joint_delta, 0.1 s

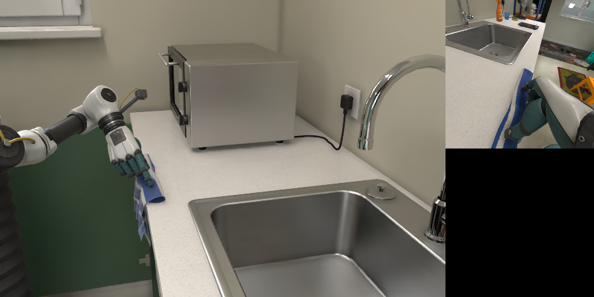R joints -15 31 112 -12 -111 146, 267 -502 923, 31 -32 -90, -71 -70 1, 64, tips 15 -8 123, 16 100 125, 6 43 74, -10 41 66, -22 39 60. Torso joints 444. Camera -503 -1185 1377, 80 48 -35, 51 -86 0

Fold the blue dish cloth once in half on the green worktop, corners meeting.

R499501499509505504497t500500500i498494501m500500500r500500499l501500500
